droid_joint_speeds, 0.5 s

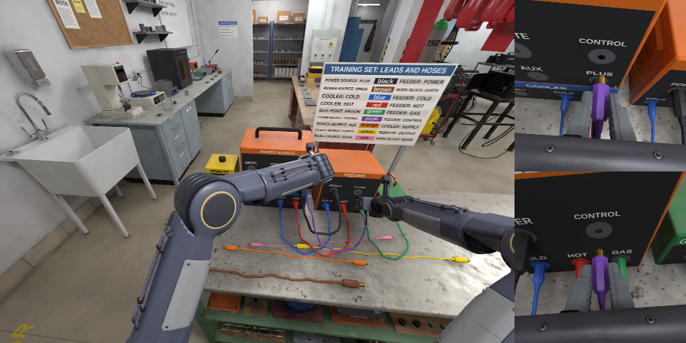R joints 24 29 9 94 -40 6 10, 639 -364 140, 76 -1 -65, 0 -100 1, 17. L joints -37 54 7 62 -61 54 65, 639 -116 236, 69 0 -72, -1 -100 0, 17. Torso joints 511. Base. Camera 60 7 690, 80 8 -59, 10 -100 0

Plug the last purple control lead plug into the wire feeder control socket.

[0.00, 0.15, 0.08, -0.27, 0.02, 0.16, -0.06, 1.00, 0.06, 0.16, 0.03, -0.32, 0.06, 0.05, -0.21, 1.00, 0.000, 0.000, 0.000, 0.000]
